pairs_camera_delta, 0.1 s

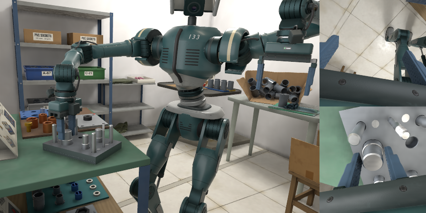R -322 95 836, -6 97 22, 34 -19 92, 40. L 339 -51 670, -6 97 22, -83 -17 53, 110. Base. Camera 361, 5 -97 -22

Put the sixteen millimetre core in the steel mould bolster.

R: position x=+1 y=-7 z=-1 rotation rx=+0.1 ry=-0.1 rz=+0.1 grip=+6 | base forward=+0 left=+0 turn_left=+0.0
